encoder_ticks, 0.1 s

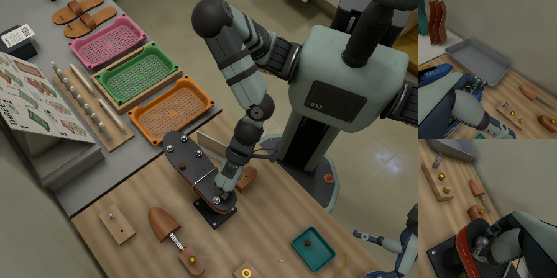R joints 149 27 41 133 52 9 9, 453 -168 184, 1 -1 -100, 99 -11 1, 13, tips 14 22 105, 13 57 105, 6 38 53, -9 35 47. L joints 145 50 65 111 57 -8 36, 530 157 355, 24 -75 -61, -78 -52 33, 81, tips 13 10 103, 18 -89 104, 3 -89 105, -11 -90 102. Torso joints 675. Base. Camera 775 -75 1093, -43 -21 -88, -43 90 0
3739,2350,2511,3556,2641,2154,2150,13,14,22,105,13,57,105,6,38,53,-9,35,47,3693,2620,2782,3313,2697,1953,2456,81,13,10,103,18,-89,104,3,-89,105,-11,-90,102,675,0,0,2048

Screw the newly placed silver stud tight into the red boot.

3742,2510,2473,3541,2507,2127,1733,17,13,19,105,13,60,106,6,36,60,-8,33,54,3693,2621,2782,3313,2697,1953,2456,81,13,10,103,18,-89,104,3,-89,105,-11,-90,102,675,0,0,2048
